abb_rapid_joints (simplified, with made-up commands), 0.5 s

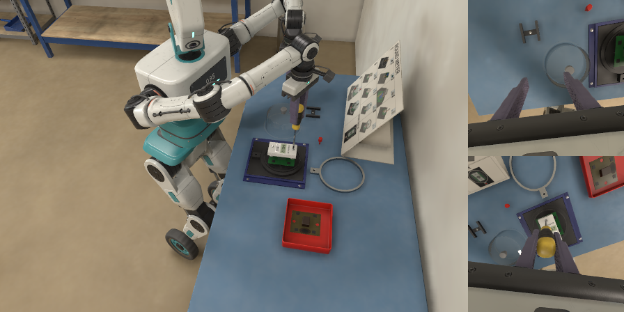R joints 116 -2 -88 61 -68 103 -107, 466 45 237, 0 0 -100, -14 -99 0, 29. L joints 125 67 -97 126 -63 102 -96, 320 270 181, 0 0 -100, 38 -92 0, 73. Torso joints 322. Base. Camera 829 -788 1057, -40 53 -75, 82 56 -5
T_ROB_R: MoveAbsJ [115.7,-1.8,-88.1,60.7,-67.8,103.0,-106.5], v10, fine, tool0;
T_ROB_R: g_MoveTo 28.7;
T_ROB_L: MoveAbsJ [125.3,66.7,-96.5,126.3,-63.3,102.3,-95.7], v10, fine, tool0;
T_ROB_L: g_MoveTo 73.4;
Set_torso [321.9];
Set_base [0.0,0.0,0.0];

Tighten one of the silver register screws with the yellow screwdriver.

T_ROB_R: MoveAbsJ [114.8,-1.3,-88.1,61.7,-68.3,102.4,-108.3], v20, fine, tool0;
T_ROB_R: g_MoveTo 0.0;
T_ROB_L: MoveAbsJ [125.3,66.7,-96.5,126.3,-63.3,102.3,-95.8], v10, fine, tool0;
